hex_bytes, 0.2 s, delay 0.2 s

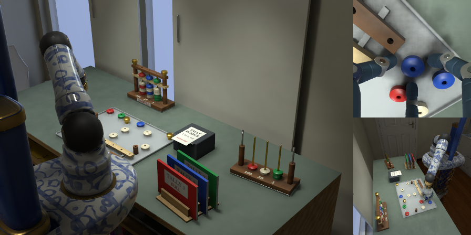R -385 1002 1678, 0 100 0, -86 0 51, 47, tips 0 -32 146, 28 16 146, -27 15 146. Base. Camera 1029, -1 49 87, 100 1 0

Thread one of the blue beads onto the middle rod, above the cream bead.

8008057FF800800800BF680081E8007E27F38008287EA800800800800
